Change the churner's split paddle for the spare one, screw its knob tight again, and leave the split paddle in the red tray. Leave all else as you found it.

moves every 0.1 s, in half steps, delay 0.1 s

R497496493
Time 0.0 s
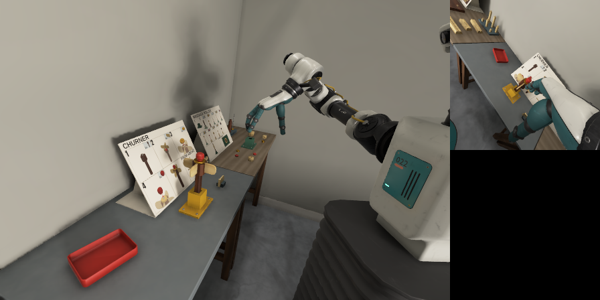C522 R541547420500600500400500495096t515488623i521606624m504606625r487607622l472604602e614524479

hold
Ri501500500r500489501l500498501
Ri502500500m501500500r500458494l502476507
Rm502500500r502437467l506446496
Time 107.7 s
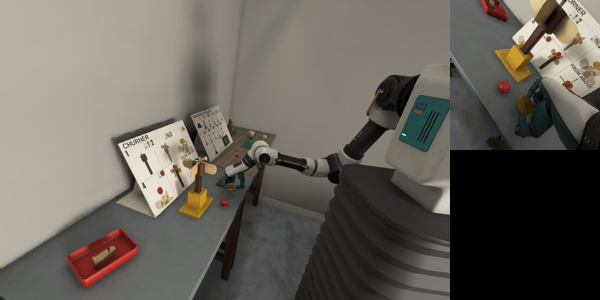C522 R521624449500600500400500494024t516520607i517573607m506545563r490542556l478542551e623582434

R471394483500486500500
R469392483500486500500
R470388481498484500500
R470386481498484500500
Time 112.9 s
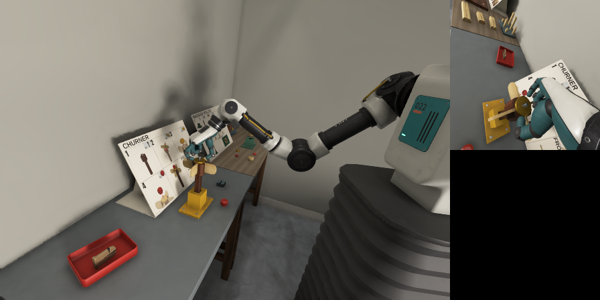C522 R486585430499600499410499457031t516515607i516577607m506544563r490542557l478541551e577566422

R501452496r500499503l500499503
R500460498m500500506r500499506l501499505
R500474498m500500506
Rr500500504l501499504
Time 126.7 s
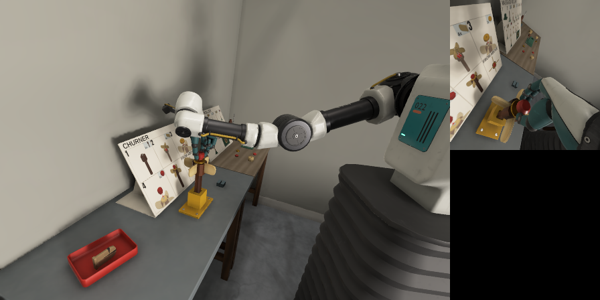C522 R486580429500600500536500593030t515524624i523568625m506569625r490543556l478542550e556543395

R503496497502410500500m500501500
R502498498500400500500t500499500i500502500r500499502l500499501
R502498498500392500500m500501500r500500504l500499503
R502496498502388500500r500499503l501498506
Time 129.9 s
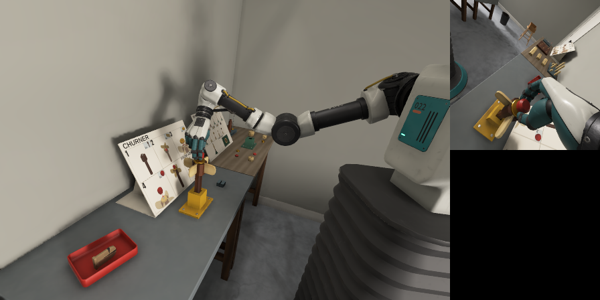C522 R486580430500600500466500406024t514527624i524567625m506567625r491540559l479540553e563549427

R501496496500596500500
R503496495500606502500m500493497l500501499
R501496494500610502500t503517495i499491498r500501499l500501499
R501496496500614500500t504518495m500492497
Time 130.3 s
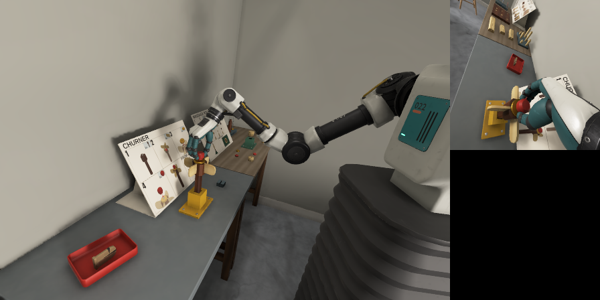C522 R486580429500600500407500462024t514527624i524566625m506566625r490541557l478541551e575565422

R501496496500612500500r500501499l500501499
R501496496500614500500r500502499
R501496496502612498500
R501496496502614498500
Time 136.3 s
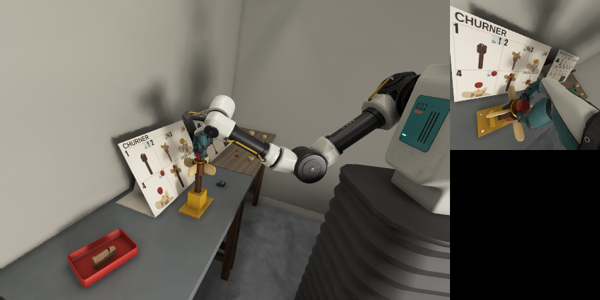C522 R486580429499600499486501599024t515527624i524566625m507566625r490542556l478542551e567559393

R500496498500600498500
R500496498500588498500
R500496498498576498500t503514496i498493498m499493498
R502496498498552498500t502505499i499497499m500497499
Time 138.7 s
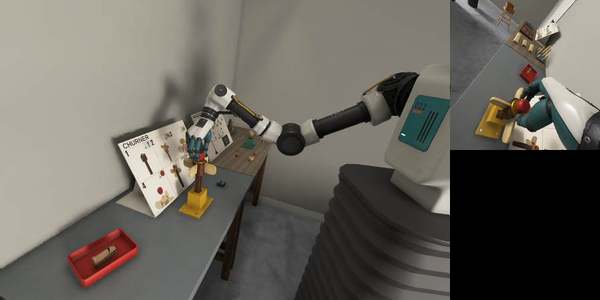C522 R486581429500600500464500407035t515522624i524572625m507572625r490540566l479539559e564550427

R503494497500440500500
R504494499502444500500t500501500i500499500m500499500
R504494499500460500500t500505500i500495500m500495500
hold
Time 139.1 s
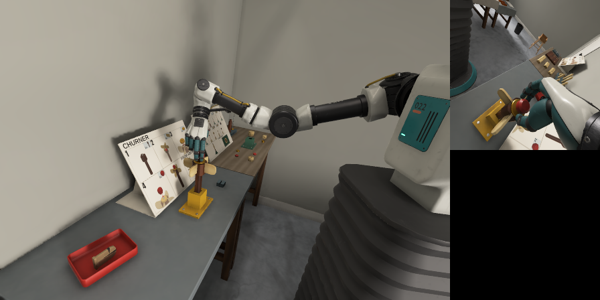C522 R486580429500600500502500400032t515524624i524570625m507570625r490540566l479539559e555535425

Rt500504500i500495500m500495500
R505496497502502500500t500499500m500498500
Rt501507498i499497499m500497499r500500499
Rt501515496i499494498m499495498r500500497l500501498
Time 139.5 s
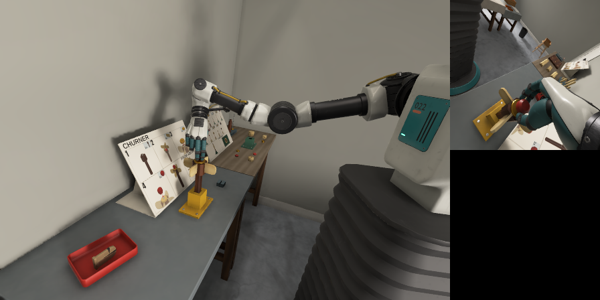C522 R486580429500600500502500400027t515525624i524567625m507566625r490540566l479539559e555536425

Rt502520495i498492498m499493497l501500497
Rt502518495r500500497l501501497
Ri499490498m500491497r500500497l501501498
Ri499490497r500500497l500500498
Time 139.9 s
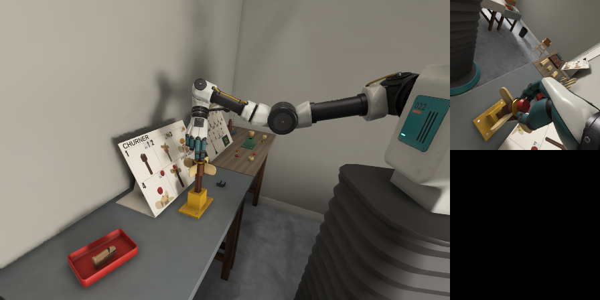C522 R486580429500600500502500400024t515528624i524567626m506566625r490540562l479540556e555535425

R503496497500504500500r500500497l500500498
R503496497500524500500
R502496498500546500500m500492497r500501497l500501498
R504496499500556500500
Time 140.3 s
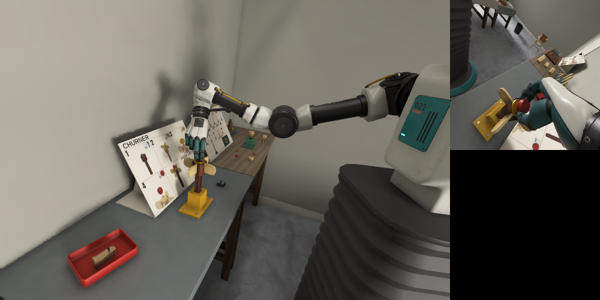C522 R486581429500600500486500401024t515527624i524566625m506566625r490540559l479540553e559543426

R504496499500564500500
R503496497500582500500r499501498l500501498
R503496497500600500500
R503496497500608500500
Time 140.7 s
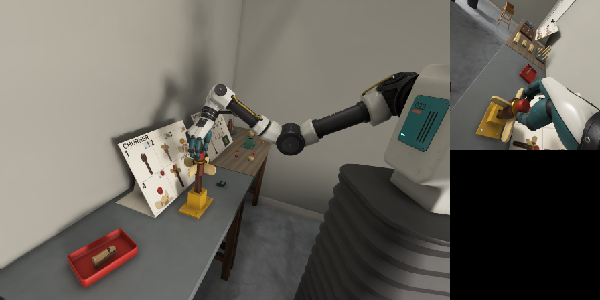C522 R486581430500600500434501425024t514527624i524566625m506566625r490541556l478542551e571559426

R501496496500610500500r500502499
R501496496500614502500
R501496496500614500500
R501496496500612500500
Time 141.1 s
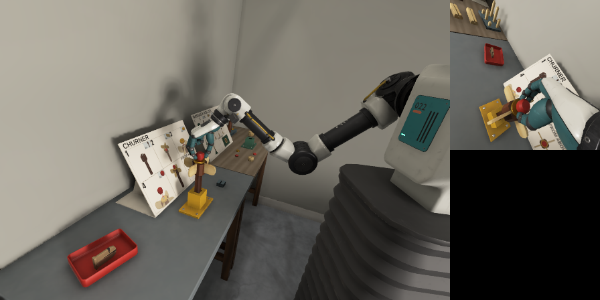C522 R486581430500600499400500496024t514527624i524566625m506566625r490543556l478542551e577569412

R501496496502612498500
R501496496502612498500
R501496496502614498500
R501496496502612498500
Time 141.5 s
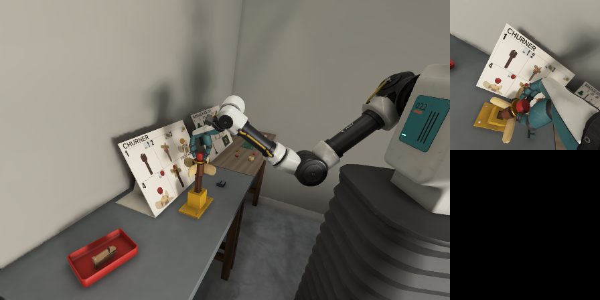C522 R486581429499600499429500570024t514527624i524566625m506566625r490543556l478542551e574567396

R501496496500612498500
R500496498500612498500
R500494498500610498500
R500494498500598498500
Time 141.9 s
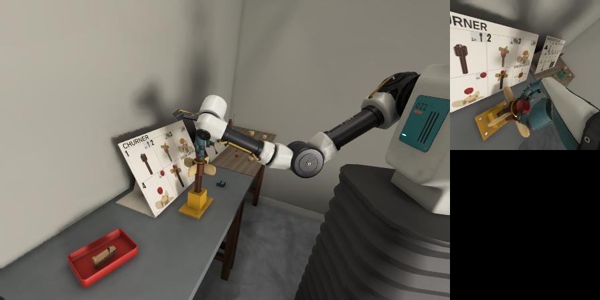C522 R486581429499600499501501600024t514527624i524566625m506566625r490543556l478542551e563554393

R500494498500586498500
R503494497500570498500t502512497i499495499m500495498
R505494497500544498500t501503500i500499500m500498500
R504496499498510498500t501498500i500501500m500501500
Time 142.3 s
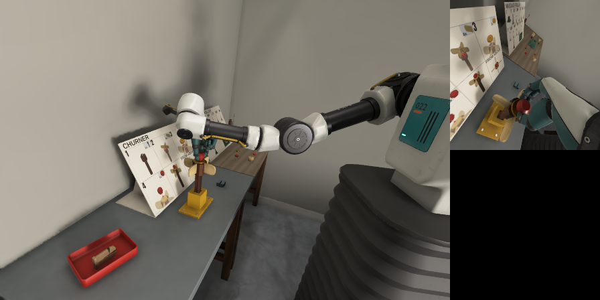C522 R486581429499600501548500588025t513526624i524567625m506567625r490543556l478542551e554539395

R502496498498468498500t501496500i500503500m500503500
R503496497500438500500i500504500m500504500
R505496495500422500500i500503500
R505496497500408500500t500499500m500502500r500499502l500499501
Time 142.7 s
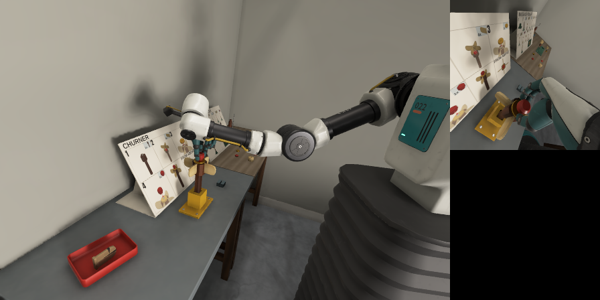C522 R486581429500600499513501599033t514523624i524570625m506570625r490543556l478542551e561551393

R502496498502398500500i500501500r500498504l500499504
R502498498502390500500t501499500m500501500r500497505l501498504
R502496498502388500500i499501500r500499506l500500504
R502496498502386500500l500500502
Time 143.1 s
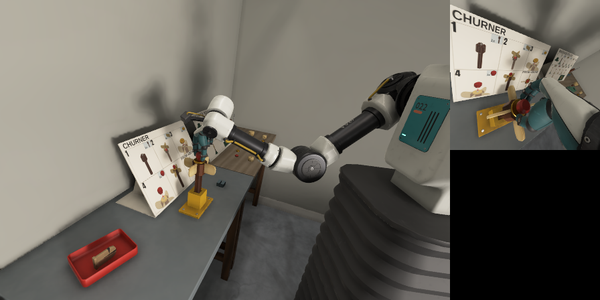C522 R486581429500600500441501581035t515522624i524571625m506572625r490540561l478540555e572565394

R500496498502386500500r500500504l500500502
R500496498500386500500r500500502l500500502
R500496498500386500500r500500502
R503496497500386500500l500500502
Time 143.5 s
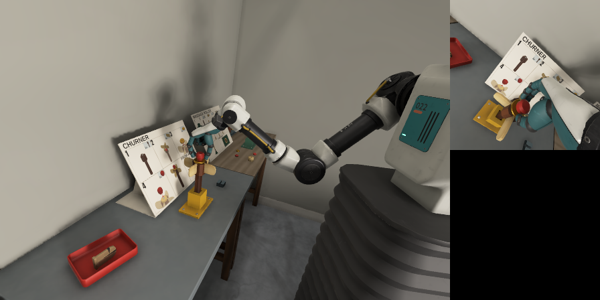C522 R486581429500600501400500501035t515522624i523572625m506572625r490541565l478540558e577569408

R503496497498386500500
R502496498498388500500
R502496498498388500500l501499501
R502496498498390498500
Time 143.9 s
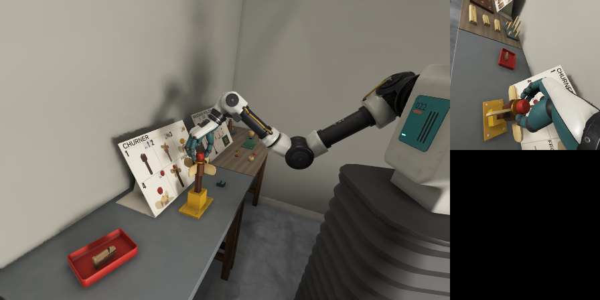C522 R486581429500600501424500435035t515522624i523572625m506572625r490541566l478540559e573562424

R502494498498396498500
R502492498498412500500
R503494497498432500500
R503496497500442500500
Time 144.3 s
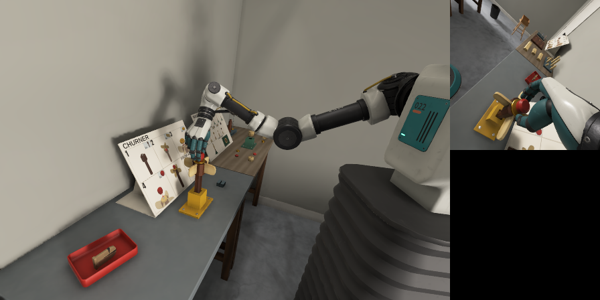C522 R486581429500600500478500403035t515522624i523572625m506572625r490540566l479539560e561546426

R503494497500446500500t500503500i500497500m500496500
R504494499500466500500t500504500i500496500m500495500
Ri500496500m500495500
Rt500503500i500496500m500495500
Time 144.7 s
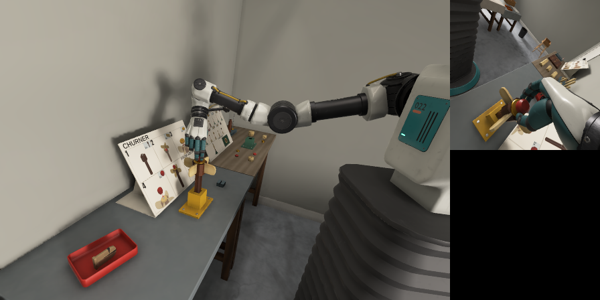C522 R486581429500600500503500400028t515525624i523568625m506567625r490540566l479539560e555534425

Rt500499500i500495500
Rt500504499i500498499m500498499
Rt501512497i499496498m500495497r500500497l500500498
R503496497500502500500t502519495i499493498m500493497l501500497
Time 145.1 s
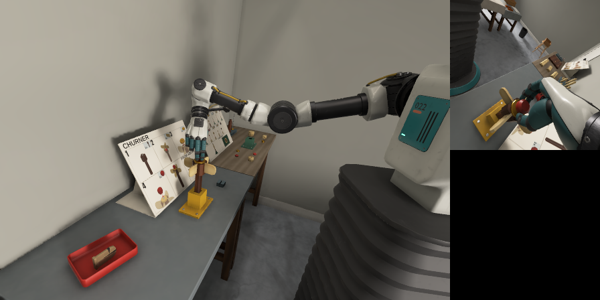C522 R486581429500600500503500400026t515525624i523567625m506566625r490540565l479539559e555535425

R503496497500520500500m500492497r500500497
R503496497502542500500i499492498r500500497l501501497
R505496497500554500500i499491498m499491497r500500497
R505496497500560500500r500500497l500500498
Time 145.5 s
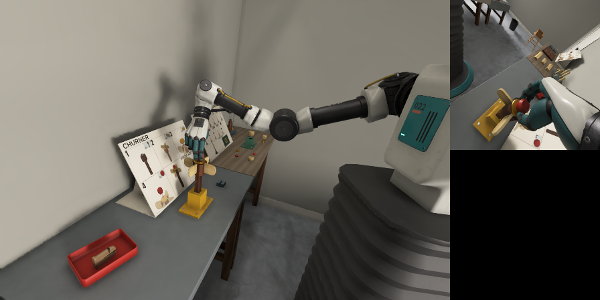C522 R486581429500600500478500402024t514527624i524566625m506565625r490540561l479540555e561545426

R502496498500576500500i499492498r500500497l500500498
R503496497500594500500
R503496497500606500500t504517496r500501497l500501498
R503496497500612502500
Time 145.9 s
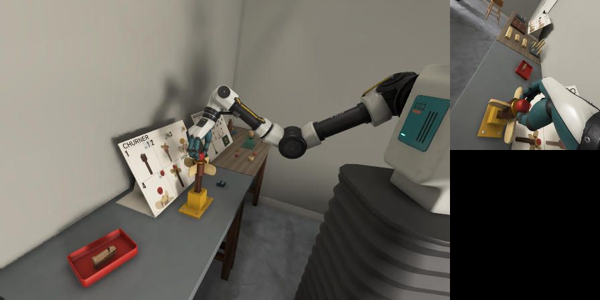C522 R486581430501600500424501435024t514527624i524566625m506565625r490541558l479540553e572561425

R503496497500612502500
R501496496500610500500r499501499l500501499
R501496496500612498500
R501496496502612498500
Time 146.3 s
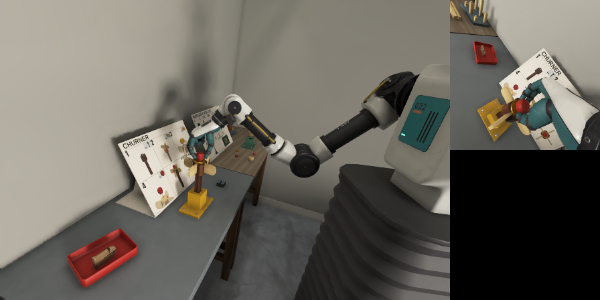C522 R486581430500600499400500510024t515527624i524567625m506565625r490542556l478542551e577569409

R501496496502614498500t502517495r500502499
R501496496502614498500
R501496496502614498500
R501496496502612498500
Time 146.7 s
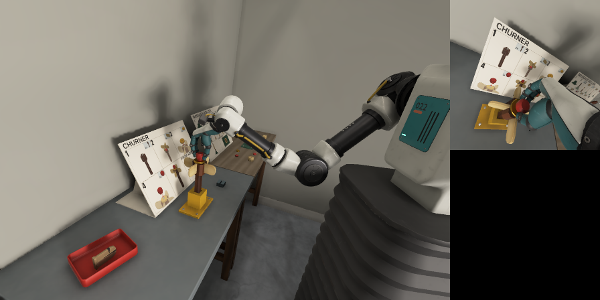C522 R487581430500600499440501580024t515527624i524567625m506565625r490543556l478542551e573565395

R499496496502612498500
R499496496500612498500
R501496496500600498500
R500496498500588498500
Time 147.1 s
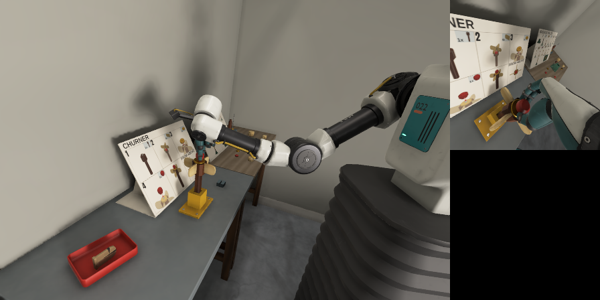C522 R486581429499600500513500599024t514527624i524566625m506565625r490543556l478542551e561551393

R500496498500578498500t503514496i499493498m500493497
R502496498500552498500t501505499i500497499m500497499
Rt500499500i500501500m500501500
R503496497498478500500t501497500i500503500m500503500
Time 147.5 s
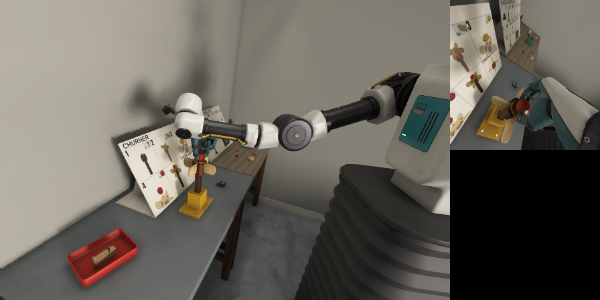C522 R486581429500600501549500587026t513525624i524567625m506566625r490543556l478542551e553538396

R503496497498444500500t501496500i500505500m500504500
R505498497500426498500
R503496497502412500500t500499500i500502500m500503500r500499502l500499501
R503496497502402500500t501500500r500496504l500498504
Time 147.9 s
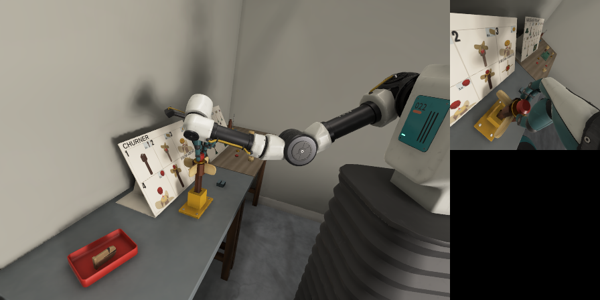C522 R486581429500600500502500600034t514522624i524572625m506570625r490543556l478541551e563554393

R503496497502392500500r500499505l500499503
R502496498502388500500r500499503l501499505
R502496498500386500500r500501504
R502496498500386500500l501499504
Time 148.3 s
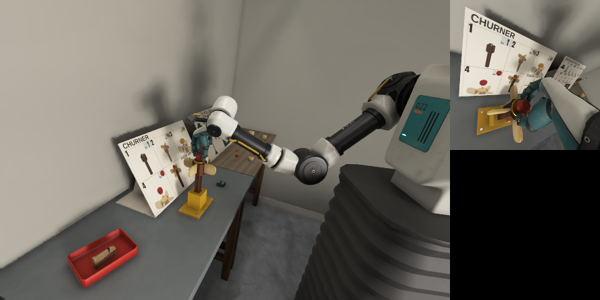C522 R486581429500600500430500571035t515522624i524572625m506572625r490541562l479539557e574566396

R502496498500386500500r500500503l500500502
R502496498502386500500
R502496498500386500500r500500502l500500501
R501496496498386500500r500499501
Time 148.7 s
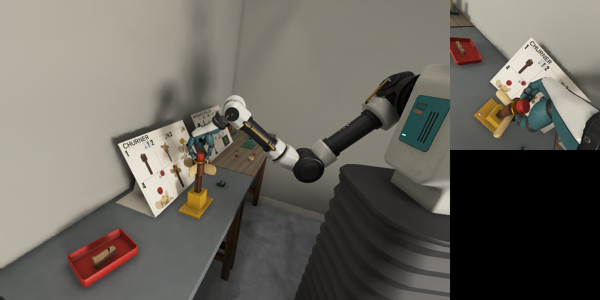C522 R486581429500600501400500496035t515522624i524572625m506572625r490541565l478539559e577569412

R500496498498388500500r500499501
R502496498498386500500
R502494498498388500500
R502494498498394500500
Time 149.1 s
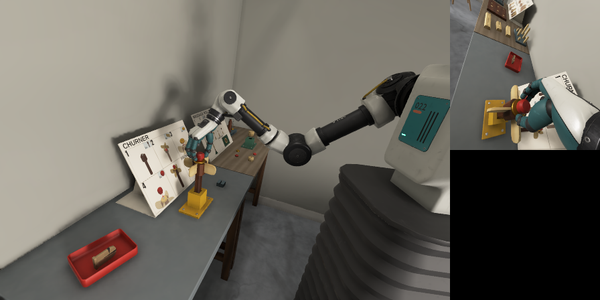C522 R486581429500600501434501425035t515522624i524572625m506572625r490540566l478539560e571559426

R502494498498408500500
R503494497498428500500
R503494497500438500500
R502496498500444500500
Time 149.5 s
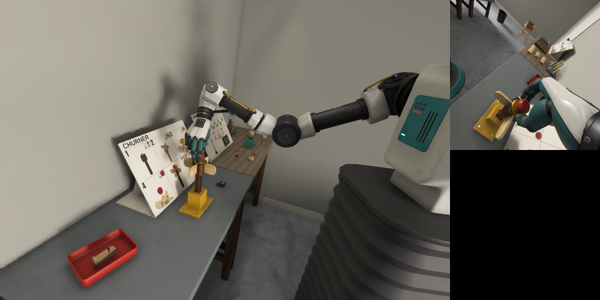C522 R486581429500600500485500401035t515522624i524572625m506572625r490540566l478539560e559543426

R504494499500460500500t500504500i500496500m501495500
R505494497
Rt500504500i500496500m500495500
Rt500501500i500496500m500495500
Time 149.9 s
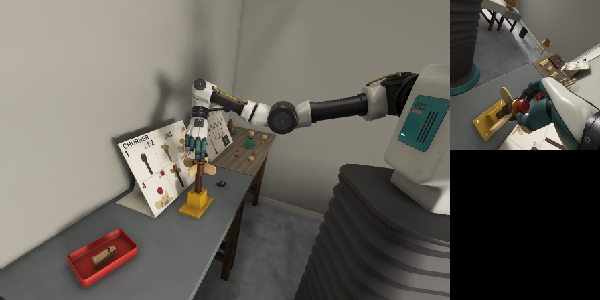C522 R486581429500600500503500400028t515525624i524568625m507567626r490540566l478539560e555535425

Rt500499500i500496500m500499500
Rt500504499i500499500m500498499
Rt501513497i499497499m499495498r500500498l500500498
R502496498500502500500t502519495i499494498m499492497r500500497l501500497
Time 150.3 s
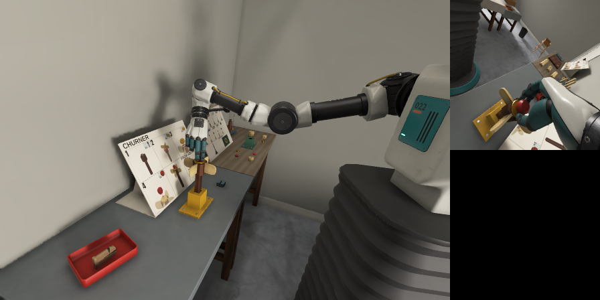C522 R486581429500600500502500400026t515525624i524567625m506566625r490540565l478539559e555535425

R502496498500520500500t502519496i499493498r500500497
R502496498502542500500t502518495i499491497m500490496r500500497l501501497
R505496497500554500500r500500497
R505496497500560500500t502517495r500500497l500500498
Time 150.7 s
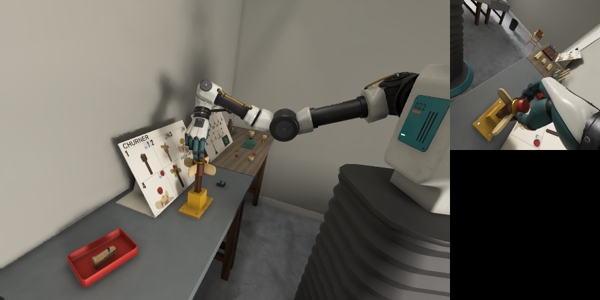C522 R486581429500600500478500402024t514527624i524566625m506566625r490540561l479540555e561546426

R503496497500576500500i499492498r500500497l500500498
R503496497500594500500
R503496497500606500500r500501498l500501498
R503496497500610500500
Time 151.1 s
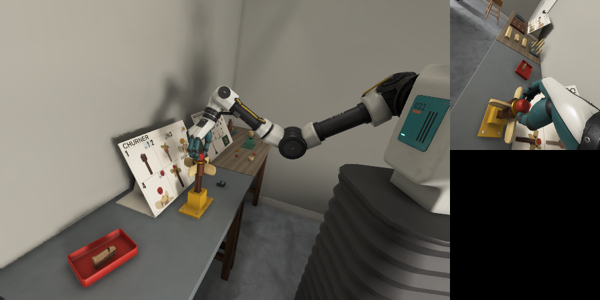C522 R486581430500600500418501443024t514527624i524566625m506566625r490541558l479540553e572561425

R503496497500612502500
R501496496500612502500r499501499l500501499
R501496496500614500500
R501496496502614498500
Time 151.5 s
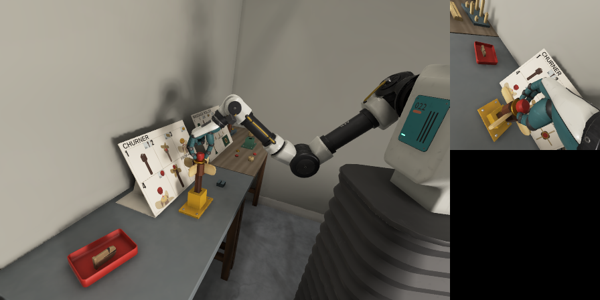C522 R486581430500600499400500510024t514527624i524566625m506566625r490541557l478541552e578570409

R501496496502612498500t504517496i498491498r500501499l500500499
R501496496502612498500
R501496496502612498500
R501496496502612498500
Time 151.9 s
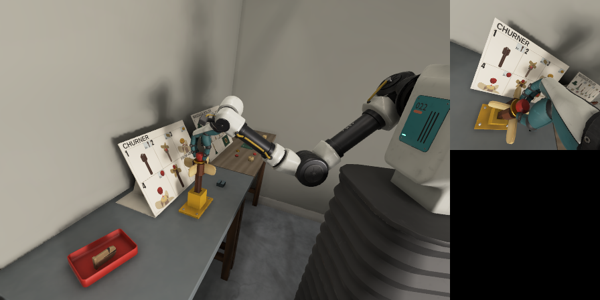C522 R487581429499600499447500585025t516526624i523566625m506565625r490542556l478541551e573565395

R501496496500614498500
R499496496500612498500t502518495m500491497r500501500
R501496496500600498500
R500496498500588498500
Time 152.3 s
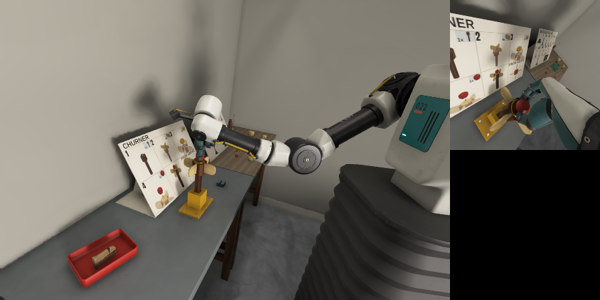C522 R486581429499600500513500599025t515526624i523566625m507565625r490543556l478541551e561551393

R500496498500576498500t502515496i499493498m499493497
R502496498500552498500t501506499i500497499m500497499
Rt501499500i500501500m500501500
R503496497498480498500t501497500i500503500m500503500
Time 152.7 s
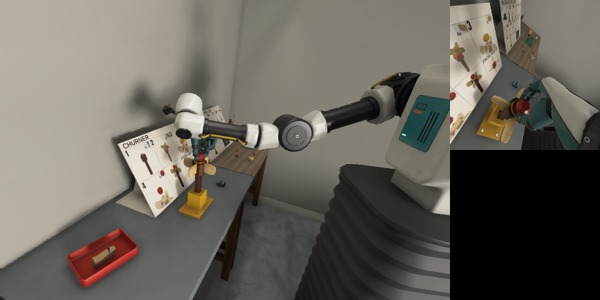C522 R486581429499600500548500587027t514525624i524567625m506566625r490543556l478541551e554539396

R503498497500444500500t501496500i500505500m500505500
R505498497500426500500
R505496497500412500500m500503500r500498502l500499502
R503494497502400500500r500498504l500499503
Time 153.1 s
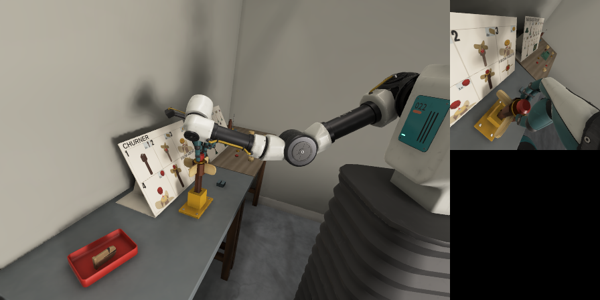C522 R486581429500600499501501600035t515521624i524572625m506571625r490542557l478541551e563554393

R503496497502392500500r500497504l501497504
R502496498502388500500r500499506l501499505
R502496500502386500500
R502496500502386500500r500501503l500501503
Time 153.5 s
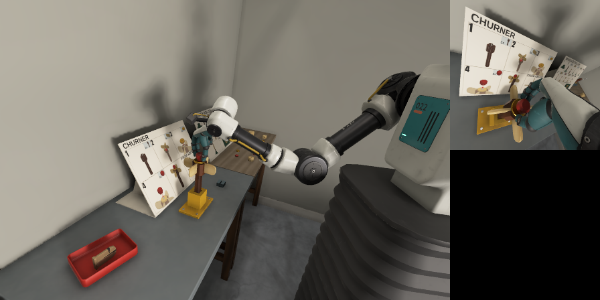C522 R487581429500600500429500571036t515521624i524572625m506572625r490540563l478539557e574567396

R500496498500386500500r500500502l500500502
R501496496500388500500r500500502
R503496497500386500500
R502496498498386500500l501500501
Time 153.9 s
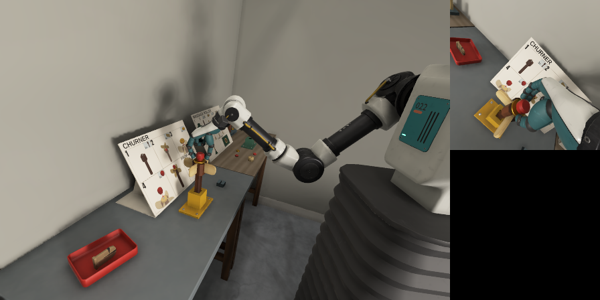C522 R486581429500600501400500497036t515521624i524572625m506572625r490540566l478539559e577569411

R500496498498384500500
R502496498498386500500
R502494498498390500500
R502494498498394500500
